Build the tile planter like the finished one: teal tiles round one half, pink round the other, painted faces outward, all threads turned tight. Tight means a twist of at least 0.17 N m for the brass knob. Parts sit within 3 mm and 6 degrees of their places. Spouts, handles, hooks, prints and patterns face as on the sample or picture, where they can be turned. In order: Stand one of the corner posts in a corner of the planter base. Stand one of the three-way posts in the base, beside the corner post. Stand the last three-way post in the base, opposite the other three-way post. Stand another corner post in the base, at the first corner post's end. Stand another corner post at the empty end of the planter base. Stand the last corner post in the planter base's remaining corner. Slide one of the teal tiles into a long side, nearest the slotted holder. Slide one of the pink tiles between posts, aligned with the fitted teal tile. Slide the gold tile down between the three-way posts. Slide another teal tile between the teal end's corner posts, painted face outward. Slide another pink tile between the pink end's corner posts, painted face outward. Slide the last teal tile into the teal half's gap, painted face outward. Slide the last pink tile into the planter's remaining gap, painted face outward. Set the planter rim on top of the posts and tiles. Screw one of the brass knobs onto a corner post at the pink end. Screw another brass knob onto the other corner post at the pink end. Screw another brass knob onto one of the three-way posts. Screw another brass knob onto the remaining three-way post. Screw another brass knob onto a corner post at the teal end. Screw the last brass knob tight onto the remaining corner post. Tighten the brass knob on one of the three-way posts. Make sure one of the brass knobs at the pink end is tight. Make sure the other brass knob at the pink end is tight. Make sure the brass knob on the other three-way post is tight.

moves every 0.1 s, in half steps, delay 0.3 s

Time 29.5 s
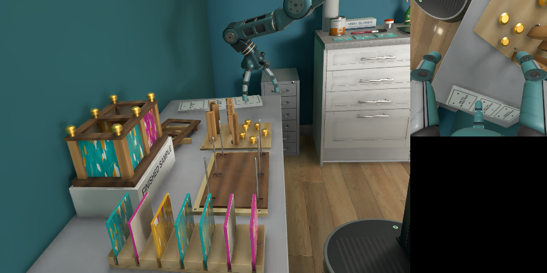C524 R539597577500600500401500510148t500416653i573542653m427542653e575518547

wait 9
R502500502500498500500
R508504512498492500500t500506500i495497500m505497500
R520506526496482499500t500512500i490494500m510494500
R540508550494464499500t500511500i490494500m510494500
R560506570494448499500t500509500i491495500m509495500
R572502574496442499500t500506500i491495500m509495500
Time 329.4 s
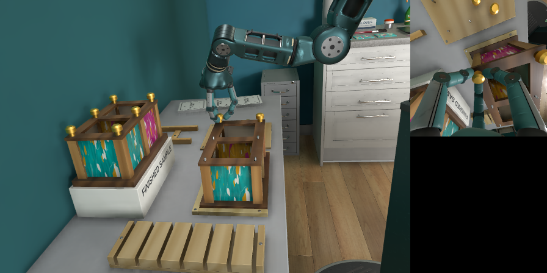C524 R500589493500600499539499408020t500481652i515509652m484509652e572538470

R500498502500524498500t500498500
R500498500498440500500t500498500i501501500m499501500
R502500498500392500500t500497500i501501500m498501500
R504500501500382500500i502501500
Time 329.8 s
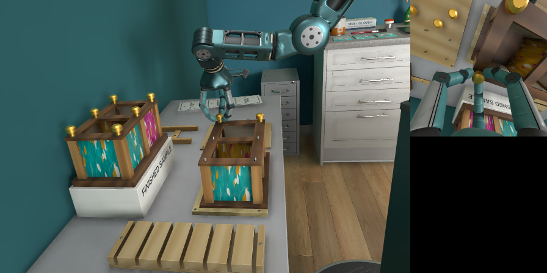C524 R500589493500600500461500408022t500480652i516509652m483510652e560530470

R502500500500382500500t500499500m498501500
R500500502500384502500t500502500i498499500m502499500
R500500502500384502500t500504500i497498500m503498500
R500500502500398502500
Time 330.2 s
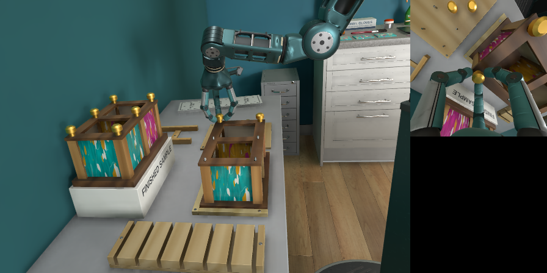C524 R500588493501600499519499402027t500477652i518511652m482511652e569536469

R500500502502474500500t500501500i498499499m502499499
R502500500502560500500t500506497i491495495m509495495
R500500498500608500500t500510495i486492493m514492492
R498500500500618500500t500511495m515492492
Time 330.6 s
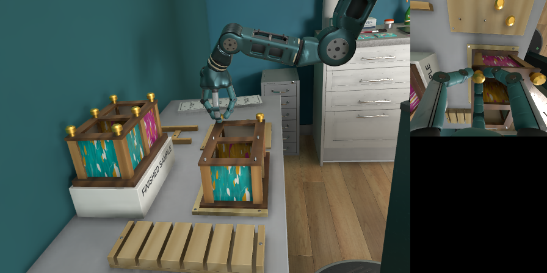C524 R500588493501600499583499445023t500480652i517510652m483510653e579541471

R498498502500618500500t500512495i487492493m515491492
R500498502502618500500t500509496i490494495m512493494
R500498502500618500500t500503499i496498498m504498498
R500498502500610498500t500499500i501500500m499500500
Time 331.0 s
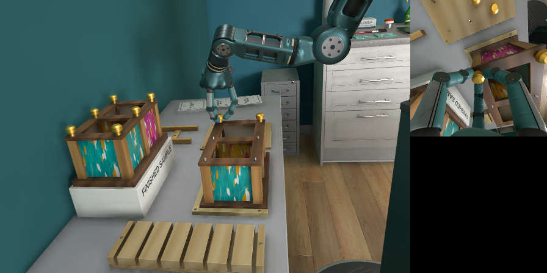C524 R500589493500600499539499408020t500481651i515509651m484509651e572538470

R500498502500572498500t500498500i501501500m499501500
Rt500498500i501501500m499501500
Rt500498500i501501500m498501500
Rt500499500
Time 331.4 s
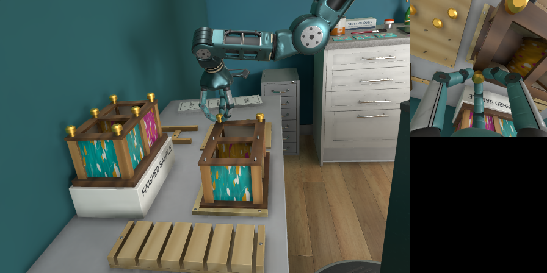C524 R500589493499600500460499408022t500480652i516509651m483510652e559530471

R502500500500492500500
R500500500500454500500i501501500m499501500
R500502498500412500500t500499500i502501500
R500500498500388500500m499501500
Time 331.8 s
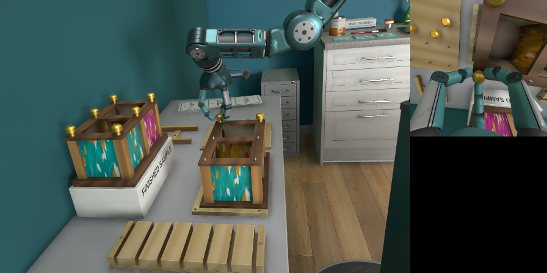C524 R500588493500600500448500414026t500478652i518510652m482511652e557528471

R502500500500384500500m499501500
R502500500500382500500t500499500i501501500
R502500500500382500500t500501501i499499501m502499501
R502500502500384500500t500503501i497498501m503498501
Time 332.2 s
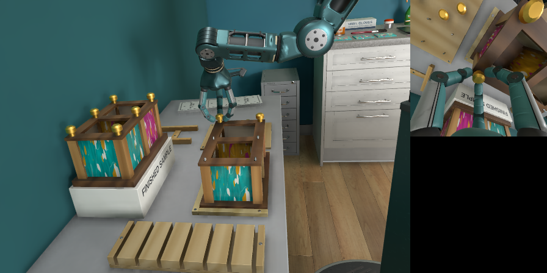C524 R500589493500600499497499400029t500477652i519511652m481511652e565534470

R500500502500398502500t500504500m504498500
R500500502502476502500t500501499i498499499m502499499
R502500500500560500500t500505498i493496497m507496497
R500500498500606500500t500508497i489494495m511494495
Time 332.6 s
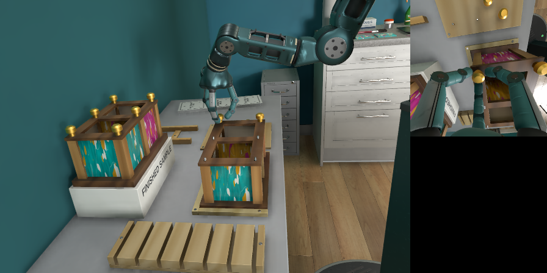C524 R500588493501600499573499431027t500478653i519511653m481511653e577540471

R498500500500616500500t500513495i486492493m515491492
R498500502502618500500t500514494i485491492m516490491
R500500502500618498500t500510496i489494494m512493494
R500500502500618498500t500503499i496498498m504498498
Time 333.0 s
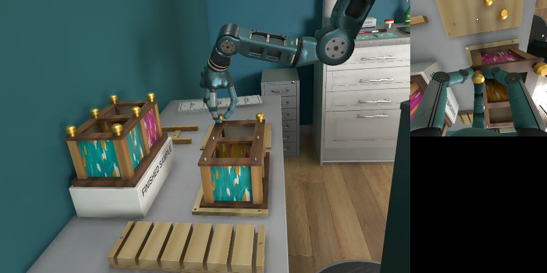C524 R501588493500600499557499418021t500480652i515509652m484509652e575539470

R500498502500602498500t500499500i501500500m499500500
R500500502500526498500t500498500i501501500m499501500
R500500502500440500500t500497500i501501500m498501500
R502500498500392500500t500497500i501501500m498501500
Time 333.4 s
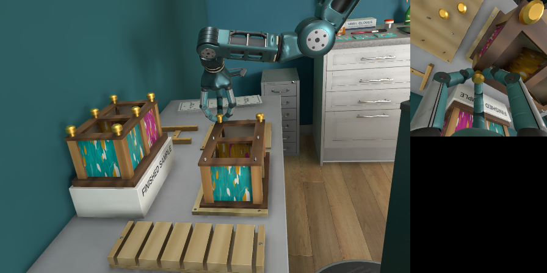C524 R500589493500600499478499402020t500481652i515509652m484509652e562532470

R504498499500384500500i501501499m498501500
R502500500500384500500
R502502502500384500500t500502500i498499500m502499500
R500502502500382500500t500504500i498499501m503498500
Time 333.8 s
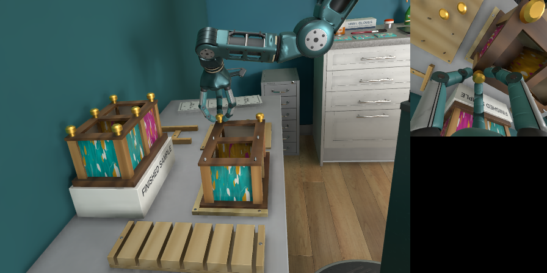C524 R500589493500600500498500400026t500478652i518510652m482510652e565534470

R500500502500398502500
R500498502500476502500t500501500i499499500
R502500500500560500500t500506497i491495495m509495495
R500500498500608500500t500511494i485491491m516491491
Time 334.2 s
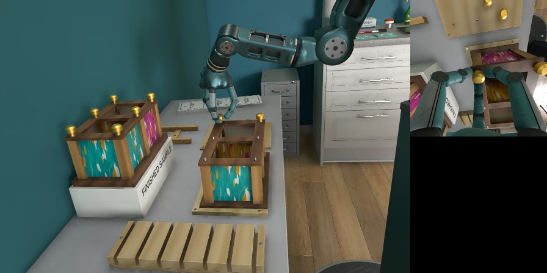C524 R500589493501600499573499431024t500479652i517510652m483510652e577540471

R500500500502618500500t500512494m516491491
R500498502502618500500
R500498502500616500500t500509496i489494495m512493494
R500498502500616500500t500503499i496498498m504498498
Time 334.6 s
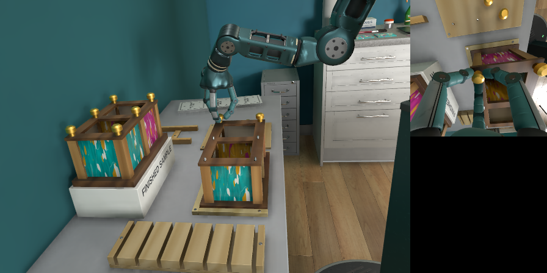C524 R501589493500600499557499418020t500480651i515509651m484509652e575539470

R500498502500602498500t500499500i501500500m499500500
R500498502500526498500t500498500i501501500m499501500
R500498502500440500500t500498500i501501500m499501500
R502500498500392500500t500498500
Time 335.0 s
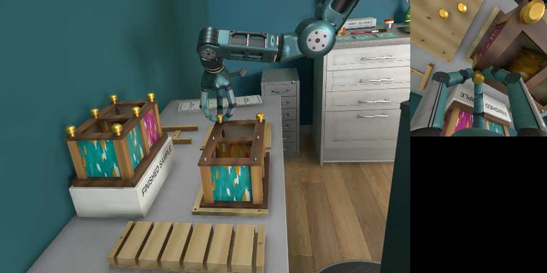C524 R500589493499600499478499402020t500481651i515509651m484509652e563533470

R504500501500382500500t500499500i500500499m499501500
R502500500500384500500
R500500502500382500500t500501501i500500501m501499501
R500500500500384500500t500503501i499499502m502499501
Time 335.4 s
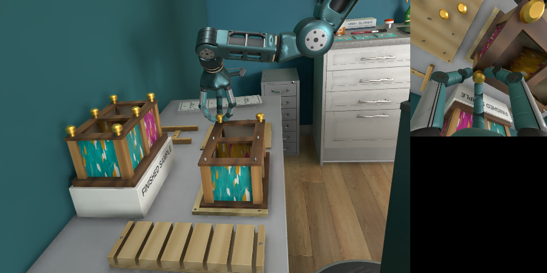C524 R500589493500600500498500400025t500478652i518510652m483510652e565534470

R500500502500398502500
R502500502500476502500t500502499i498499499m504498498
R502500500500560500500t500506497i492495495m509495495
R500500498500608500500t500510495i487493493m515492492
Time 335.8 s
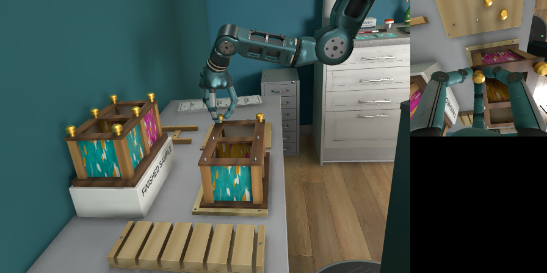C524 R500589493501600500573499431025t500479652i518510652m483510653e577540471

R498500500502618500500i489494495
R500500502500618500500t500511495i488493494m515491492
R500498502500618500500t500509496i491495495m511493494
R500498502500616500500t500503499i497498498m504498498
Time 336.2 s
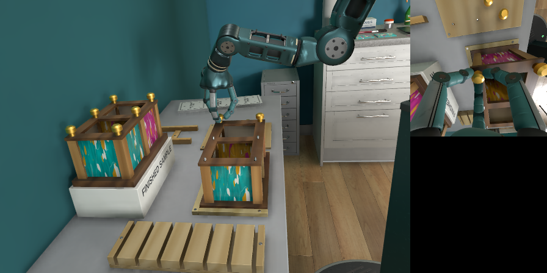C524 R500589493500600499557499418020t500480652i515509651m484509652e575539470

R500498502500608498500t500499500i501500500m499500500
R502498502500572498500t500498500i501501500m499501500
Rt500498500i501501500m499501500
Rt500497500i501501500m498501500
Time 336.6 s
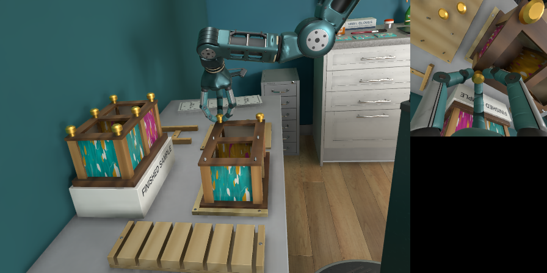C524 R500589493499600499478499402020t500481652i515509651m484509652e563532470

R500500500500500500500t500499500
hold
hold
Rt500499500i502501500m498501500
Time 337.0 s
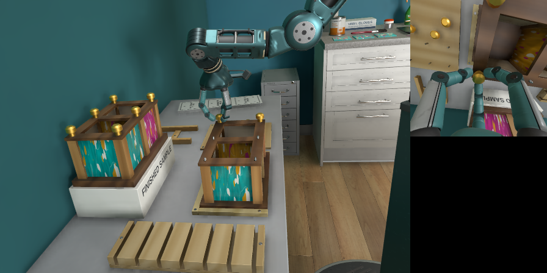C524 R500589493500600500448500414026t500478652i518510651m482511652e557528471

hold
Rt500498501i503501501
R500500498
hold
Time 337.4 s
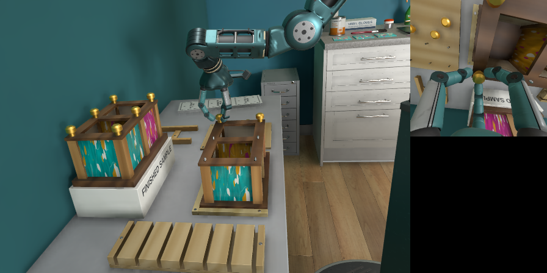C524 R500589493500600500448500414027t500478652i518511651m481511652e557528471

hold
hold
R500500500500454500500
R500500500500408500500
R502500500500384500500
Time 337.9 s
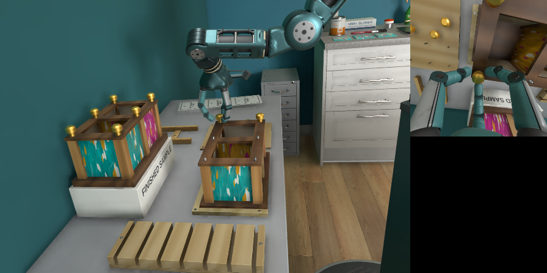C524 R500589493500600500448500414032t500476653i521512652m479512652e557528471

R502498500500382500500
R502500500500382500500
R502502500500382500500t500503500i498499500m502499500
R502502502500384502500t500505500i496498500m504498500
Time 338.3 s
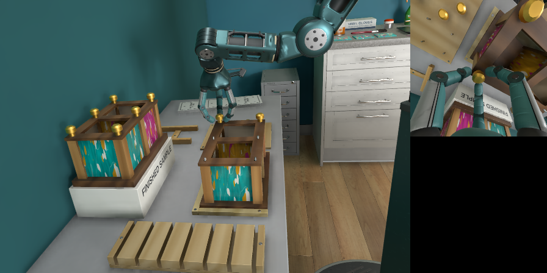C524 R500589493500600499498499400032t500475653i521512652m479512652e565534470

R500500502500400502500t500505500
R500498502500476502500t500502499i497499499m503499499
R502500500500560500500t500507497i491495496m509495496
R500500498500606500500t500510495i487493493m512493493
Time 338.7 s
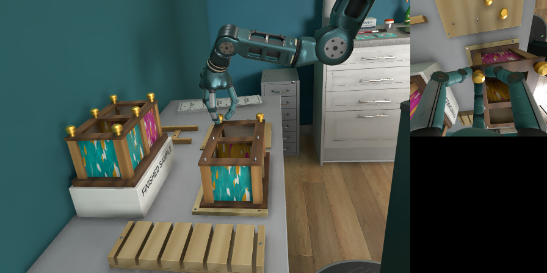C524 R500589493501600499573499431028t500478653i519511652m481511652e577540471

R498500500502616498500t500512495i487493493m513492493
R498500500502618498500
R500498500500618500500t500509496i491494495m509494495
R500498500500618500500t500503499i497498499m503498499
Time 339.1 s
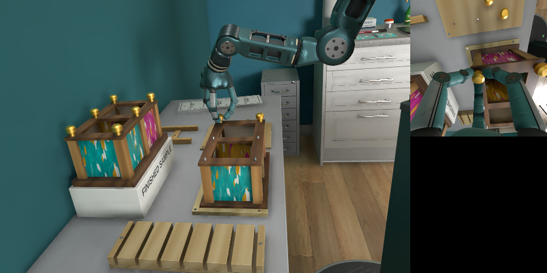C524 R500589493500600499558499418020t500481652i516509651m484509651e575539470

R500498500500604500500t500499500i501500500m499500500
R500498500500526498500t500498500i501501500m499501500
R500500500500440500500t500498500i502501500m498501500
R502500500500392500500t500498500m498501500
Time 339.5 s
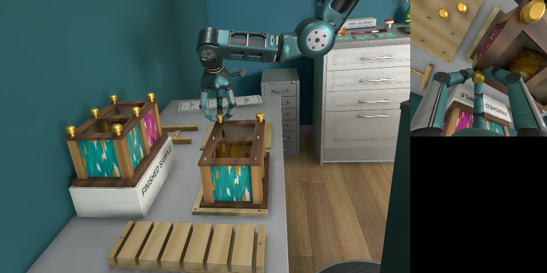C524 R500589493499600499478499402020t500481652i516509651m484509651e562532470

R504498501500382500500i501501500
R502498500500382500500
R500502500500382500500t500502500i499499501m501500501
R500502502500382502500i498499500m501499500
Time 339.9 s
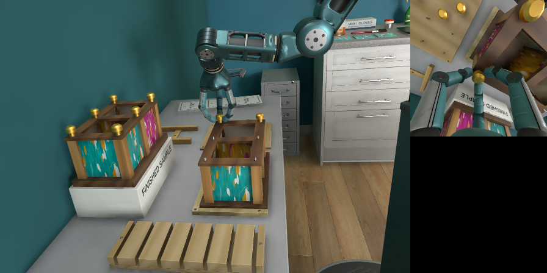C524 R500589493500600499497499400025t500478652i518510652m482510651e565534470

R500500502500398502500t500509496i489494495m511494495
R500498502502476502500t500503500i500500501m502499500
R500500500502560500500t500505498i492495497m506497498
R500500500500608500500t500510496i486492493m512493494
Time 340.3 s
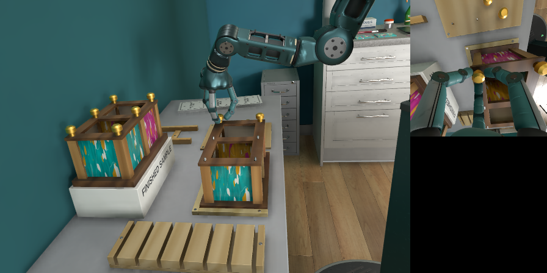C524 R500589493501600499573499431025t500479652i518510652m482510652e577540471

R500500500500618500500t500511494i485491491m513492492
R500500500500618500500t500511495
R500498500500618500500t500508496i489494494m510494495
R500498500500618500500t500503499i496498499m503498499
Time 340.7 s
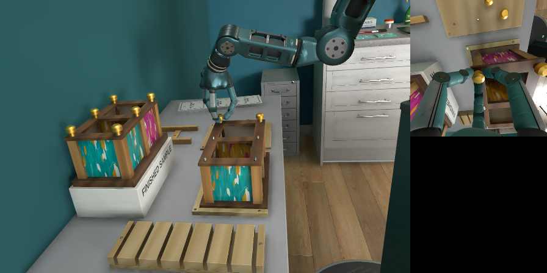C524 R500589493500600499557499418020t500480652i516509652m485509651e575539470

R500498500500602498500t500499500i501500500m499500500
R500498500500524498500t500499500i501501500m499501500
R500500500500440500500t500498500i502501500m499501500
R502500500500392500500t500498500i502501500m498501500
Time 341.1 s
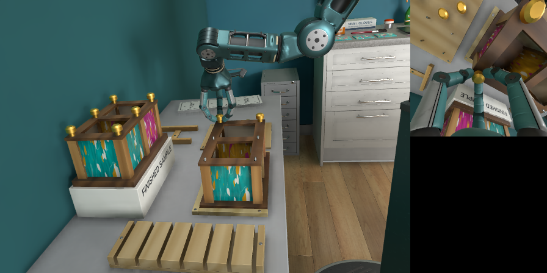C524 R500589493499600499478499403020t500480652i516509652m485509651e562532470

R504498501500384500500t500498500
R502498500500382500500i502501500m498501500
R500500500500382502500t500502500i498499500m501500501
R500502502500384502500t500504500i497498500m502499501
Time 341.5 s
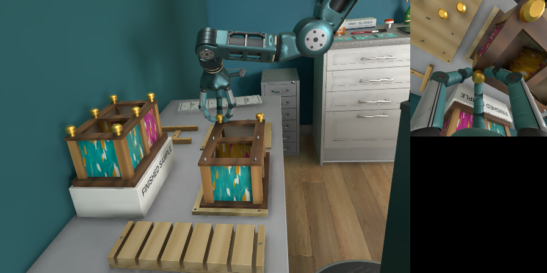C524 R500589493500600499498499400025t500478652i518511652m483510651e565534470

R500500502502400502500t500504501
R502500502502476500500t500499500i499500500m501500500
R502500500500560500500t500506497i490494495m509495495
R500500498500606500500t500512493i483490490m516491490
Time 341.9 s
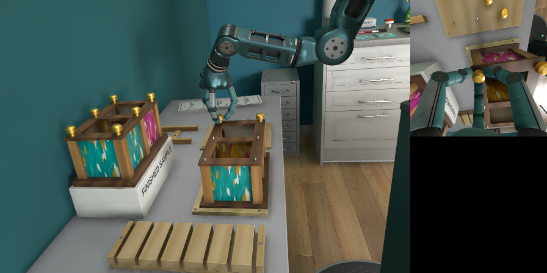C524 R500589493501600499572499431025t500479652i518510652m482510652e577540471

R498500500500616500500t500513494m516491491
R498498500500618500500t500513494
R498498500500618500500t500510496i488493494m512493494
R498498502502618500500t500503499i496498498m504498498
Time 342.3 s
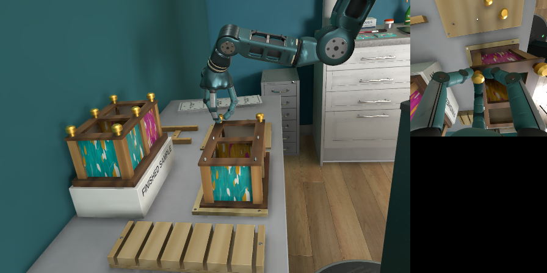C524 R501589493500600499557499418020t500480651i515509651m485509651e575539470

R500498502500610498500t500499500i501500500m499500500
R500498502500572498500t500499500m499501500
Rt500498500i501501500m499501500
hold
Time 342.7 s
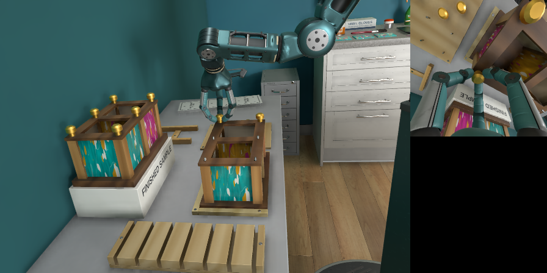C524 R500589493499600499478499402020t500480651i515509651m485509651e562532470

hold
R502500500500500500500t500500499i500500499
hold
R500500500500476500500t500501500
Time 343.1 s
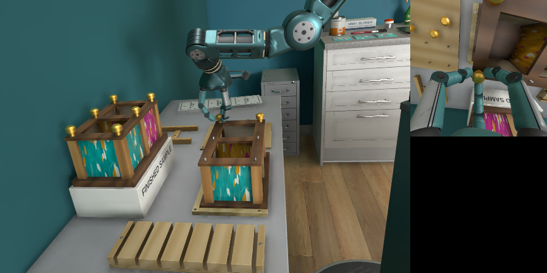C524 R500589493500600500449500414025t500478652i517510652m483510651e557528471

R500500498498432500500
R502500498500396500500
R504500499500384500500
R502498500500384500500
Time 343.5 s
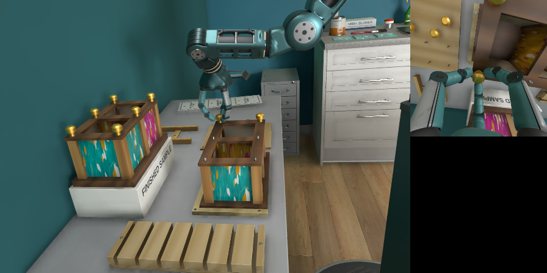C524 R500589493500600500453500411025t500478651i518510651m483510652e558529471

R502500500500384500500
R500500500500382500500t500498501i499499502m502499501
R502500500500382502500
R500500502502432502500i498499501
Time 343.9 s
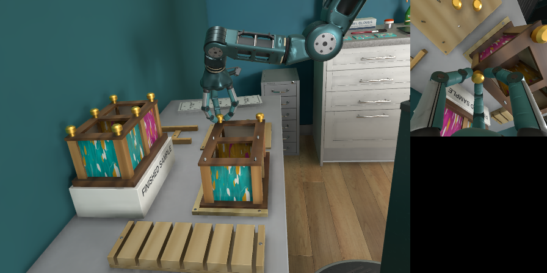C524 R500589493501600499528499404025t500478652i518510651m483510652e570537470

R502500502502522502500t500509497i491495495m509495495
R500500500500590500500t500517492i481489488m519489488
R498500500500614500500t500519491i479488486m522487485
R498498502500618500500t500516492i482490489m520489487
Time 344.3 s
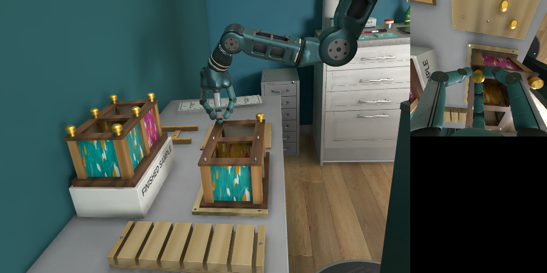C524 R500589493500600500585500447025t500477652i517510653m484509653e579541471

R500498502500618500500t500515493i483490490m519489489
R500498502500618500500t500508497i491495496m510494495
R500498502500618498500t500499500i499500500m501500500
R502498502500568498500i501500500m499500500
